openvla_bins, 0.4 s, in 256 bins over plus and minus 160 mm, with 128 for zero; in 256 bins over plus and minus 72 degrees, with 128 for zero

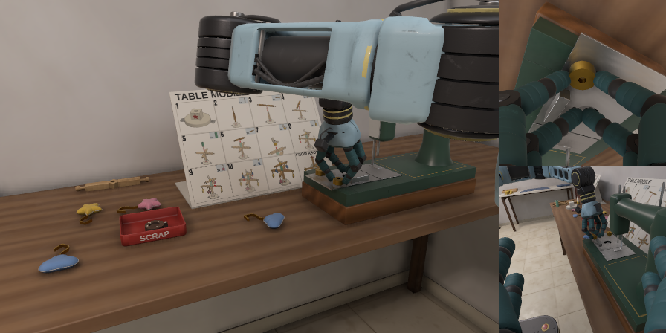R 633 -160 771, -99 13 -11, -13 -22 97, 112, tips 19 -66 131, 19 66 131, -19 66 131, -19 -66 131. L 208 15 814, 18 85 49, -78 -18 60, 18, tips 19 16 131, 19 -18 131, -19 -6 128, -19 6 127. Camera 370, -2 -95 -31

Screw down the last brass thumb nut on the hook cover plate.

128 128 128 128 128 128 255 128 128 128 128 128 128 128 128 128 128 128 128 131 131 120 129 199 152 5 128 126 127 128 130 127 128 130 127 128 127 127
